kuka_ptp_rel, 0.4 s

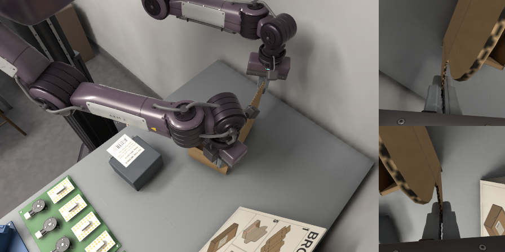R joints 35 -7 -8 59 -34 -93 -28, 604 -81 154, 3 0 -100, 95 -31 3, 2. L joints 31 -1 2 66 -21 -95 -56, 610 207 154, 3 0 -100, -97 -26 -3, 2. Torso joints 887. Base. Camera 679 -349 749, -28 46 -84, 87 50 -2

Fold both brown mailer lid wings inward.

R: PTP_REL {A1 -5.12, A2 0.19, A3 -3.01, A4 7.37, A5 7.06, A6 -0.53, A7 11.03}
R: GRIP(0.0)
L: PTP_REL {A1 -4.47, A2 -0.55, A3 -1.75, A4 6.25, A5 7.10, A6 -0.44, A7 10.52}
L: GRIP(0.0)
